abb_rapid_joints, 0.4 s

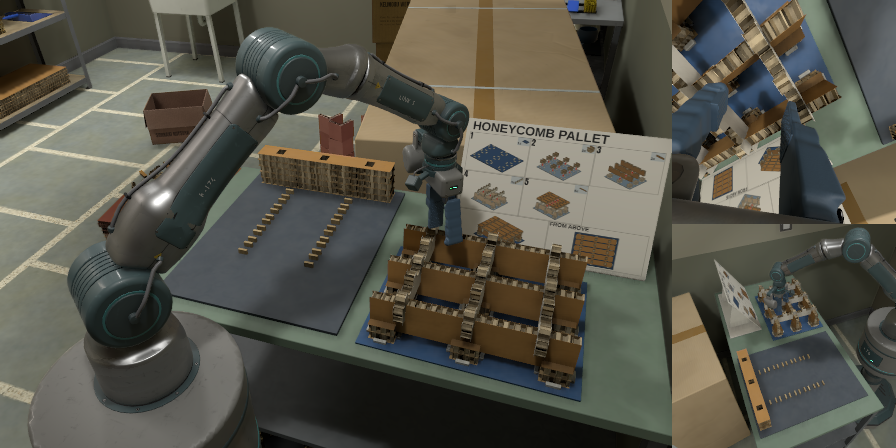R joints 43 44 80 0 56 16, 504 -444 150, 0 -1 -100, 85 52 -1, 65. Torso joints 186. Base. Camera -500 -481 872, 79 20 -58, 22 -98 -5
MoveAbsJ [43.0,44.1,79.7,-0.5,55.7,16.0], vmax, fine, tool0;
g_MoveTo 65.4;
Set_torso [186.2];
Set_base [0.0,0.0,0.0];

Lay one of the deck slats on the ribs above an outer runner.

MoveAbsJ [38.1,44.1,79.7,-0.6,55.6,3.3], vmax, fine, tool0;
